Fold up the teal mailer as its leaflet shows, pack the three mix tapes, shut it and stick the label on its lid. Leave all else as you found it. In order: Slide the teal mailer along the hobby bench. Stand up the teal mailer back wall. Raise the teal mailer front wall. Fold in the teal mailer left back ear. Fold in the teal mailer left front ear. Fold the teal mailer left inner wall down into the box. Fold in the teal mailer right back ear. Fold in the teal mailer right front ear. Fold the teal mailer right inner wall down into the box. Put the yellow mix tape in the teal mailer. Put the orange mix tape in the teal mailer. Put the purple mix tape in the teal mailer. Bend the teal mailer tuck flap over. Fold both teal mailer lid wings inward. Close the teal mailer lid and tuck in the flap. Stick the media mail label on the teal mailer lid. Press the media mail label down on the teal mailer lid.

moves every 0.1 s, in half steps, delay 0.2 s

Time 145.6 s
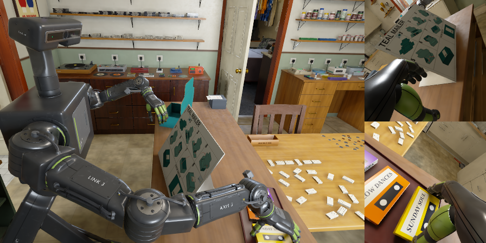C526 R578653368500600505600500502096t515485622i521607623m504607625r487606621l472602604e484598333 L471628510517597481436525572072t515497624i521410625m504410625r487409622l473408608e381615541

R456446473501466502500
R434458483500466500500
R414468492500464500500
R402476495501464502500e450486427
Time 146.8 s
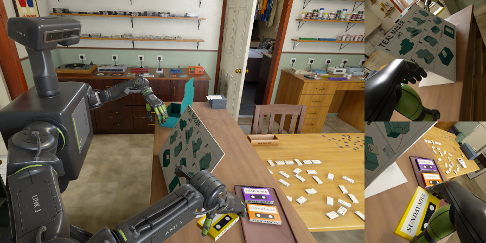C526 R527631362497600503569500573096t515485622i521608623m504607625r488606621l472602604e454589296 L471627510517597481436525572072t515497624i521410625m504410625r487409622l473408608e381615541

R401476498499464503500
R403474497499464503500
R408476498501468502500
R441486498501480502500
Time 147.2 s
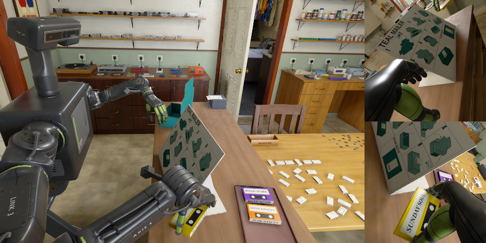C526 R506626361496600502547501588096t515485622i521607624m504606624r488606621l472602604e443585289 L471627510517597481436525572072t515497624i521410625m504410625r487409622l473408608e381615541

hold
hold
hold
R500498500
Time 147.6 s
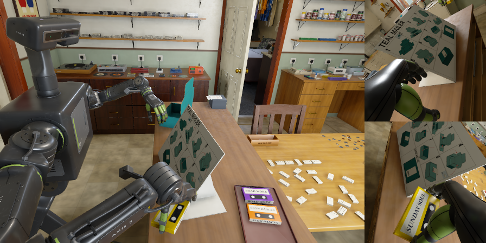C526 R499624361496600501539500592096t515485622i521607624m504606624r488606621l472602604e439583288 L471627510517597481436525572072t515497624i521410625m504410625r487409622l473408608e381615541

hold
R498496501
hold
hold
hold
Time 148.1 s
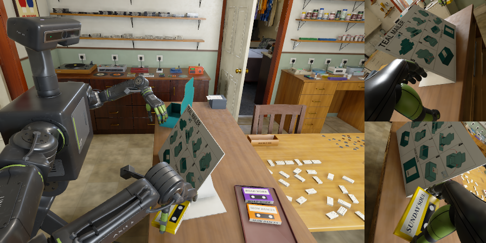C526 R499624362495600502539500592096t515485622i521607624m504606624r488606621l472602604e439583288 L471627510517597481436525572072t515497624i521410625m504410625r487409622l473408608e381615541

Rt498515504r500495501 B500502500
B499506501
B498512502
B498518503
B497525503
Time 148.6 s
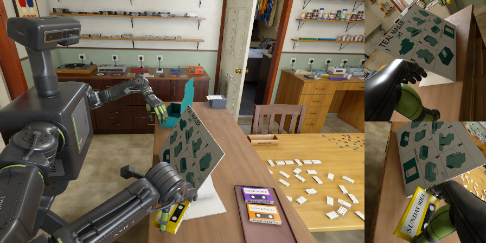C526 R499624363495600502539500592096t514484622i521607624m504606624r487605621l472602604e439583290 L471627511517597482436525572072t515497624i521410625m504410625r487409622l473408608e380615543

B496531504
B495537505
B495542506
B494546506
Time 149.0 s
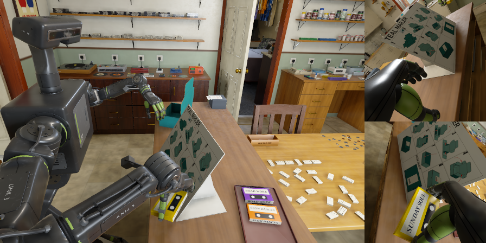C526 R496624373495600502538500593096t514484622i521607624m504606624r487605621l472602604e437583299 L467627521517597482435525572072t515497624i521410625m504410625r487409622l473408608e376615552

B494550507
Rt500515504i500492502r501494502 B493555508
B492558508
B492561508
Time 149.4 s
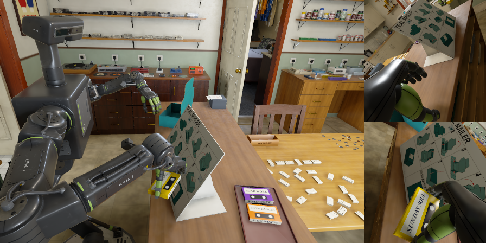C526 R491624394495600502536500593096t514484622i521607624m504606624r487605621l472602604e434583319 L459627542517597482434525571072t515497624i521410625m504410625r487409622l473408608e368615570

Rr500496501 B492563509
B491565509
B491566509
B491567509
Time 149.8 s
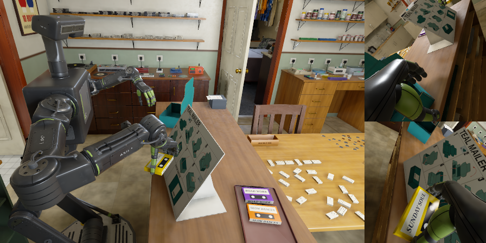C526 R483624426495600501533500594096t515485622i521607623m504606624r487605622l472602604e427583352 L447627573518597482432525569072t515497624i521410625m504410625r487409622l473408608e353615601

B491567510
B491566509
B492564509
B492562509
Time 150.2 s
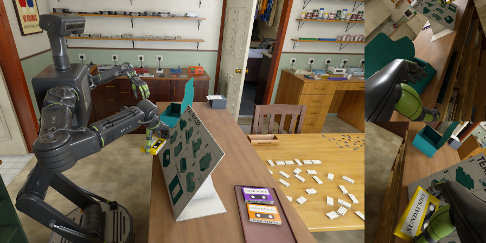C526 R474624456495600501531500595096t515485622i521607623m504606624r487606622l472602604e420583381 L433627602518597483430525567072t515497624i521410625m504410625r487409622l473408608e339615628

B492560508
B493557507
B493553507
B494549507
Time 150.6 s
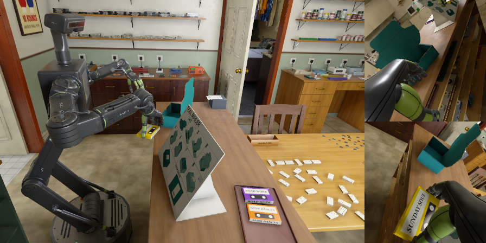C526 R465624484495600501528501596096t515485622i521607623m504606624r487606622l472602604e413583407 L420628629519597483428525565072t515497624i521410625m504410625r487409622l473408608e326615652

B494545507
B495539506
B496534505
B497528504
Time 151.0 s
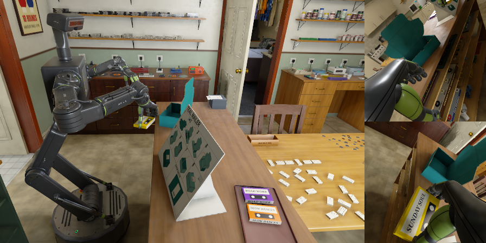C526 R457624506495600501526501596096t515485622i521607623m504606624r487606622l472602604e407583427 L410628650519597483427525563072t515497624i521410625m504410625r487409622l473408608e315615670

B497522503
B498516502
B499510501
hold
